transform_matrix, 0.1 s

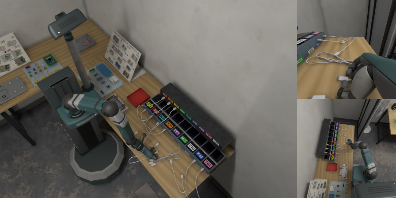R 587 301 -2, 17 66 -73, 95 -30 -5, 7, tips 18 31 106, 18 63 107, 6 43 74. Base. Camera 1123 -144 1703, -46 34 -82, 63 78 -3
matrix: 0.247 0.954 0.170 0.587 0.689 -0.296 0.662 0.301 0.681 -0.046 -0.730 -0.002; gripper: 0.007; thumb: 0.018 0.031 0.106; index: 0.018 0.063 0.107; middle: 0.006 0.043 0.074
base: 0.000 0.000 0.000

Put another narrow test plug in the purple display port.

matrix: 0.247 0.954 0.169 0.587 0.689 -0.295 0.662 0.301 0.682 -0.048 -0.730 -0.002; gripper: 0.008; thumb: 0.018 0.030 0.106; index: 0.018 0.064 0.108
